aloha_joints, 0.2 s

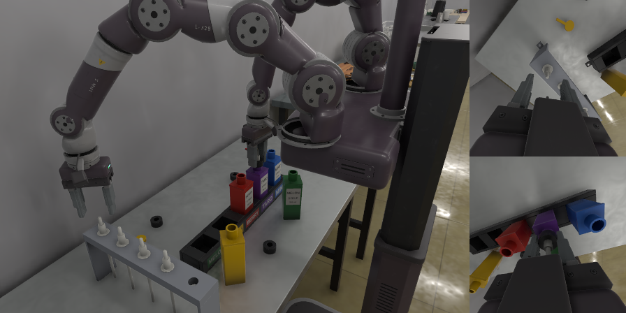R joints -35 13 68 85 -1 14 44, 304 -15 173, 1 0 -100, -15 -99 0, 37. L joints 35 48 20 73 0 39 -85, 450 463 228, 0 0 -100, -76 -65 0, 56. Torso joints 863. Base. Camera -178 809 688, 50 -73 -46, -83 -55 -3
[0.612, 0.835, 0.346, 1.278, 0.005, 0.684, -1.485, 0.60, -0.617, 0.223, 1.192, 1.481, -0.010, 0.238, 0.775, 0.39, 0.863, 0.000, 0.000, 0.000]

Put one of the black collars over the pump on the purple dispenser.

[0.612, 0.836, 0.344, 1.276, 0.005, 0.686, -1.485, 0.60, -0.619, 0.239, 1.180, 1.491, 0.003, 0.222, 1.244, 0.28, 0.863, 0.000, 0.000, 0.000]
